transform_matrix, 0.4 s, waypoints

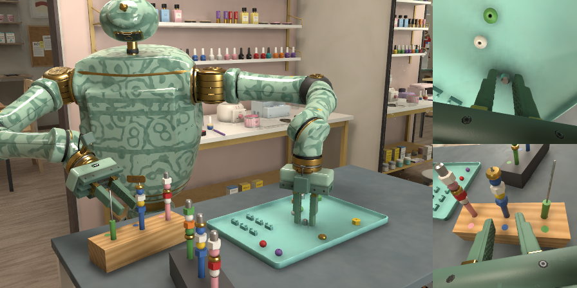R 593 107 90, 39 77 -50, 89 -45 1, 30. L 473 489 19, -1 0 -100, 39 92 0, 23. Base. Camera 1378 374 410, -97 -9 -23, -9 100 -1
right matrix: 0.219 0.894 0.391 0.593 0.450 -0.448 0.773 0.107 0.866 0.007 -0.500 0.090; gripper: 0.030
left matrix: -0.922 0.388 -0.010 0.473 0.388 0.922 0.003 0.489 0.011 -0.002 -1.000 0.019; gripper: 0.023
base: 0.000 0.000 0.000

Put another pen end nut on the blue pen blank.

right matrix: 0.219 0.894 0.391 0.593 0.449 -0.448 0.773 0.106 0.866 0.007 -0.500 0.090
left matrix: -0.922 0.388 -0.009 0.473 0.388 0.922 0.002 0.489 0.009 -0.002 -1.000 0.018; gripper: 0.000
